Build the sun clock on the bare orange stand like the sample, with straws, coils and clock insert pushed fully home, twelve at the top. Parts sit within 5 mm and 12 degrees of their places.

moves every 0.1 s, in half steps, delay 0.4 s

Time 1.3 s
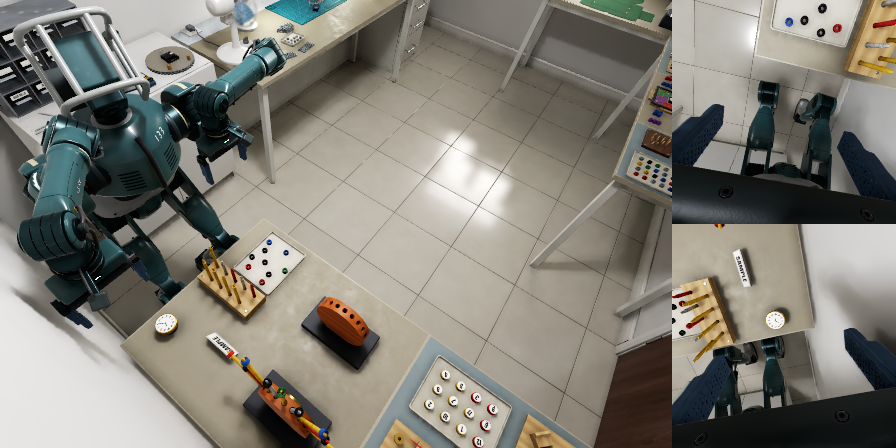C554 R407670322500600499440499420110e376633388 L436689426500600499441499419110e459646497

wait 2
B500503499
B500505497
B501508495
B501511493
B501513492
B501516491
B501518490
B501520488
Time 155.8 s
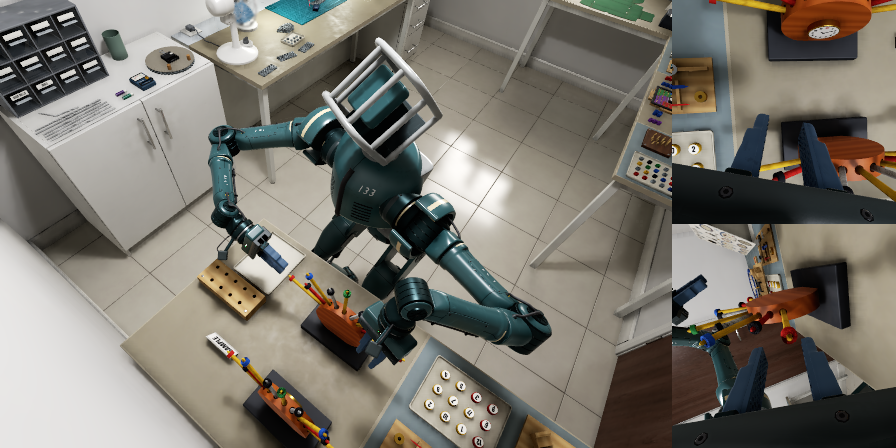C554 R475720374575535444472594521034e423704479 L528702306473594479438500578030e611684319

R508478548513500518500
R503488531508500510500
R502496510
hold
hold
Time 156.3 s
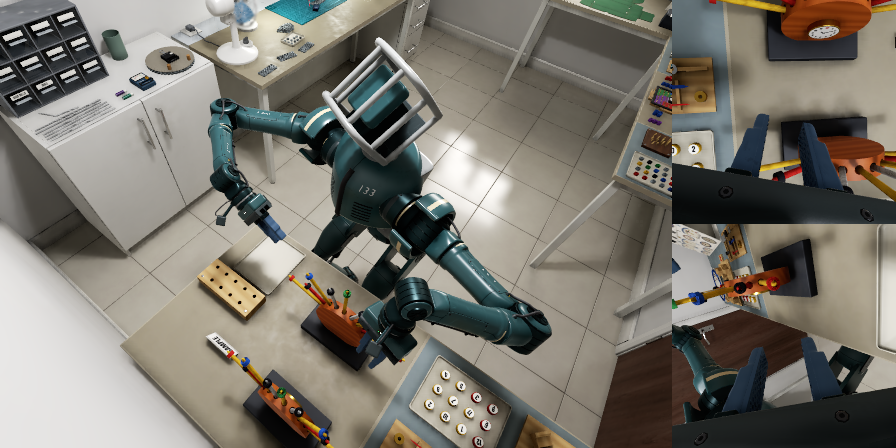C554 R475713390567556450455583533034e424689491 L528702306473594479438500578030e611684319

hold
hold
L524488491500500500505
L551474483500500500513
L574466476
L580464474500500500511
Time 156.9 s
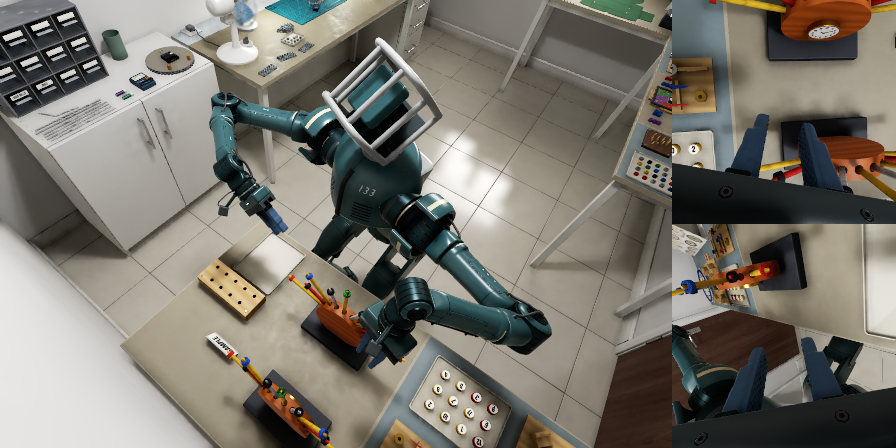C554 R476712392565558452453581535034e424688492 L528702306473594479438500578030e611684319

L559472482
L532484490
L517492494
L517492494
L518492495
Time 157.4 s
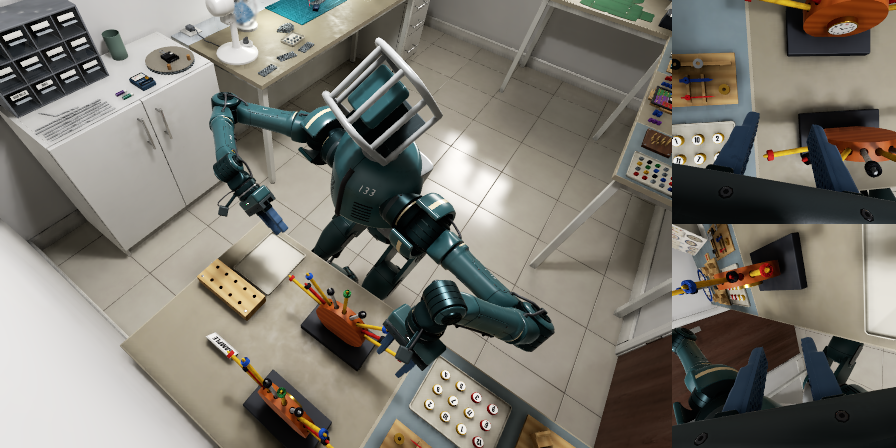C554 R476712392565558452453581535034e424688492 L545694301472594479438499578051e617691323

L516492496
L515492494
L517492494
L517492494
L518492495499500498504
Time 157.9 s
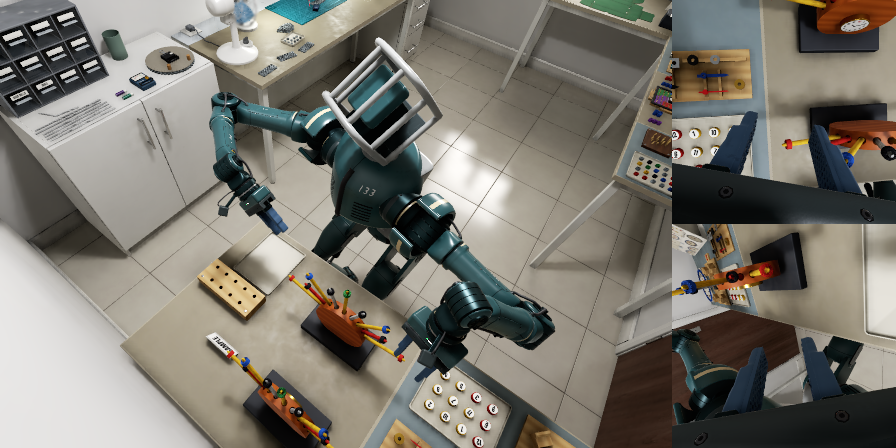C554 R476712392565558452453581535034e424688492 L549692300473594479438500578051e618692324

L519492495
L519492495
L521490492
Re502500499 L521488492e516486515
L519488495
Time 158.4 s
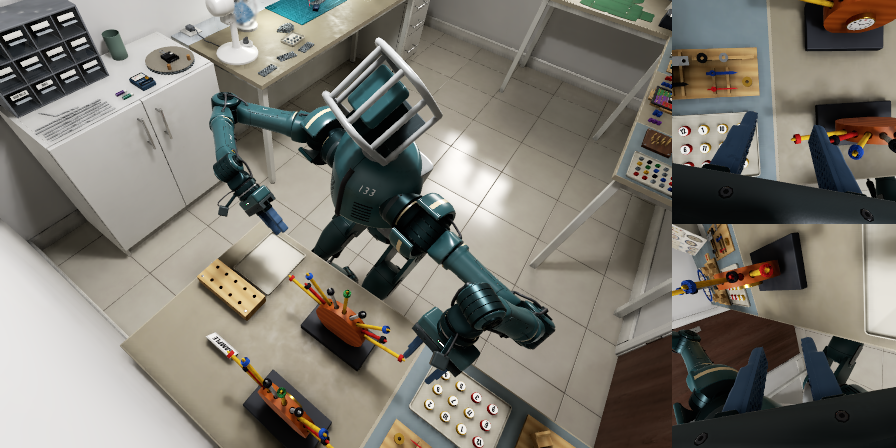C554 R476712392565558452453581535034e424688492 L554690298473594478438500579055e620692325

L514492497
hold
hold
hold
hold
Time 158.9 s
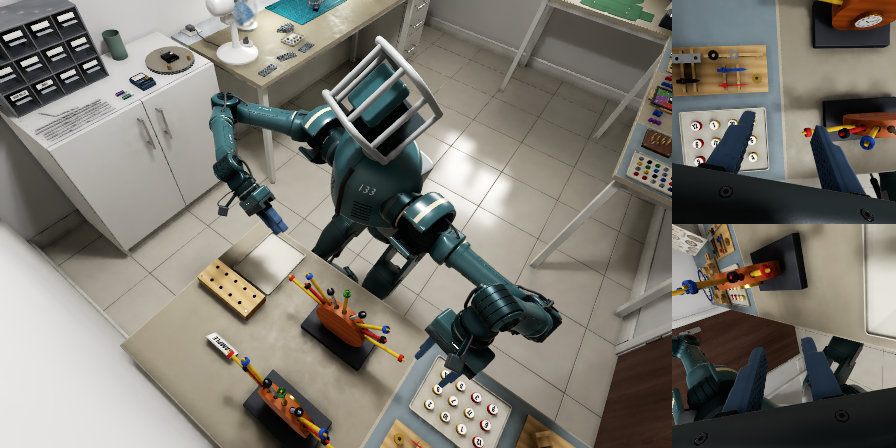C554 R476712392565558451453581535034e424688492 L559687297473594479438500579055e623690328

hold
hold
hold
hold
hold
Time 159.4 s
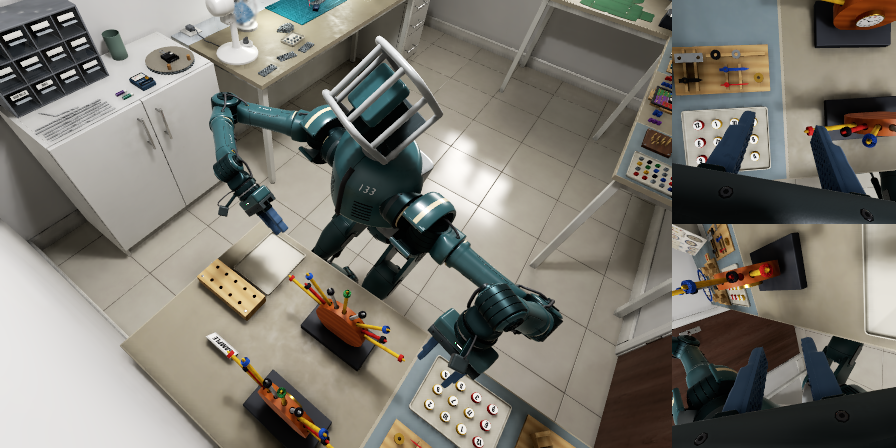C554 R476712392565558452453581535034e424688492 L559687297473594479438500579055e623690328

hold
hold
hold
hold
hold
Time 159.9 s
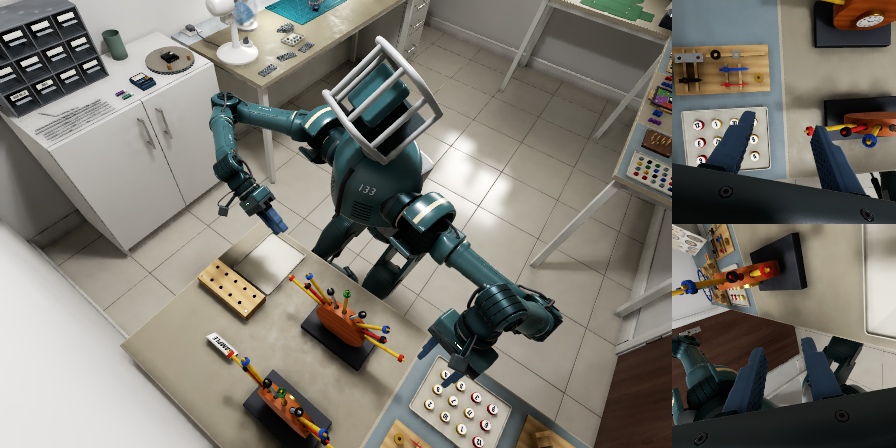C554 R476712392565558452453581535034e424688492 L559687297473594479438500579055e623690328

done
